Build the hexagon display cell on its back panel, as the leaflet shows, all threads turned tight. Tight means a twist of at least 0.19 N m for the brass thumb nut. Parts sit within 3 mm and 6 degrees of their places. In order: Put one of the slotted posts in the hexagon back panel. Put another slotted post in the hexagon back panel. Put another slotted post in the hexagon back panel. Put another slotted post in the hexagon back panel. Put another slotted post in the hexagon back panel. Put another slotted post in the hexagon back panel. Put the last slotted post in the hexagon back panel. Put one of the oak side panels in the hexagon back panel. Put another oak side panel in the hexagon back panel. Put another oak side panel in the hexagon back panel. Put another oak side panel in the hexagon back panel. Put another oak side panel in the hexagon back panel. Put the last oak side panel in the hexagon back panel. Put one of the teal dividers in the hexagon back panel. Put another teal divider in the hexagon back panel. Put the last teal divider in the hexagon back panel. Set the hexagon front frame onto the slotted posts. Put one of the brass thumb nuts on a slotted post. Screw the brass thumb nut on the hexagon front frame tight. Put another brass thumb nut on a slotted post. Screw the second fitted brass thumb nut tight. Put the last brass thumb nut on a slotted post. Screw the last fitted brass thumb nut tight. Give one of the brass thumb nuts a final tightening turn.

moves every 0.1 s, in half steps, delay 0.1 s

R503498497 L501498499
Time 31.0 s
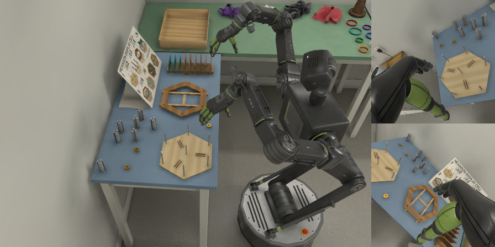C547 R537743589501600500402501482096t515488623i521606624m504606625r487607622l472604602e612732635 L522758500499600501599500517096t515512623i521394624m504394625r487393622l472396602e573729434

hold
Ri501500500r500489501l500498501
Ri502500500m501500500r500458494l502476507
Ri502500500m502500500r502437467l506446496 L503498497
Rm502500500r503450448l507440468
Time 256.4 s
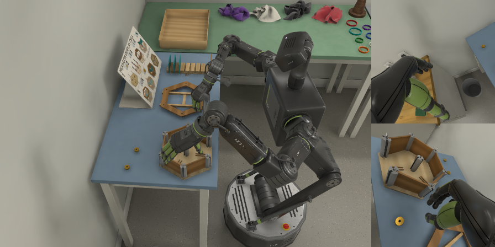C547 R510802557500600497424498436015t515532624i523562626m506562625r490541566l479539560e555768646 L490725428500600500600500510096t515512623i521394624m504394625r487393622l472396602e568725408

R520498606501522499500
R520498606501522499500
R520498606501520499500
R518498608500520500500
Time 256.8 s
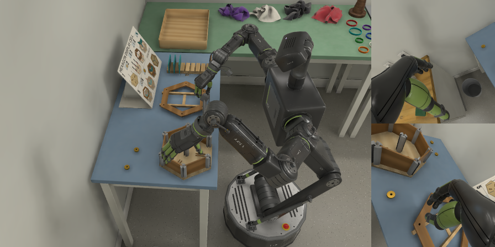C547 R514803584500600498413499450015t515532624i523562626m506562625r490540566l479539560e586756657 L490725428500600500600500510096t515512623i521394624m504394625r487393622l472396602e568725409

R518498608500522500500
R518498608501522499500e589464494
R520498606501522499500
R518498605501522499500
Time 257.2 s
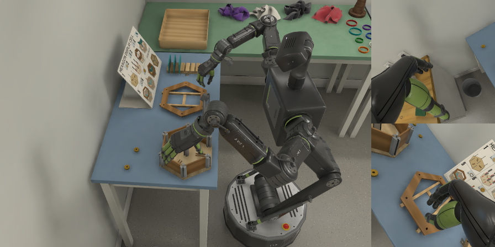C547 R517802605500600498407499463015t515532624i523562626m506562625r490540566l479539560e603749657 L490725428500600500600500510096t515512623i521394624m504394625r487393622l472396602e568725409

R520500606501522499500
R518498608501522499500
R518498608503522500500
R518498605503520500500e534498489
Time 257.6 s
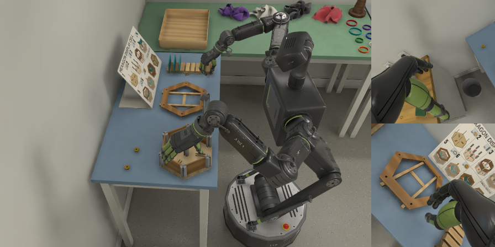C547 R521802628501600498402500479015t515532624i523562626m506562625r490540566l479539560e617743654 L490725428500600500600500510096t515512623i521394624m504394625r487393622l472396602e568725409

R520498606500520500500
R518500605500522500500
R518502602503522500500
R517504595503520500500
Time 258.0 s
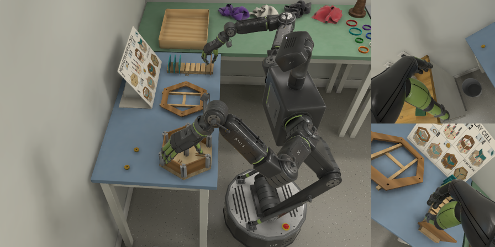C547 R525803652500600498400500495015t515532624i523562626m506562625r490540566l479539560e623743652 L490725428500600500600500510096t515512623i521394624m504394625r487393622l472396602e568725409

R513514577501516499500
R509526552501510499500
R504532524
R503532506501502501500
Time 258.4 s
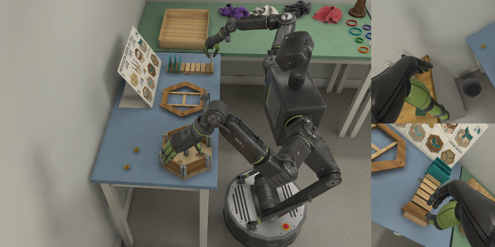C547 R527806669501600499400501507015t515532624i523562626m506562625r490540566l479539560e623744652 L490725428500600500600500510096t515512623i521394624m504394625r487393622l472396602e568725409

R501528499
R500522497
R500516497
R501512499
